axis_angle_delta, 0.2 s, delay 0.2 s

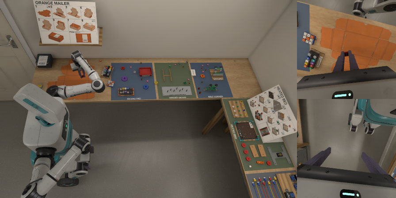R 303 -217 1064, 0 0 -100, 0 100 0, 128. L 195 518 931, 0 1 -100, -94 -35 0, 17. Base. Camera 511 -583 2394, 13 50 -86, 99 -10 10

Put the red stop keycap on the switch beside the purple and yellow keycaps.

right position: 0.0 0.0 0.0; rotation: 0.96 0.27 -0.04 0.1
left position: 11.3 -3.8 0.1; rotation: 0.00 -0.01 -1.00 36.4; gripper: 0.0
base: 0.0 0.0 0.0
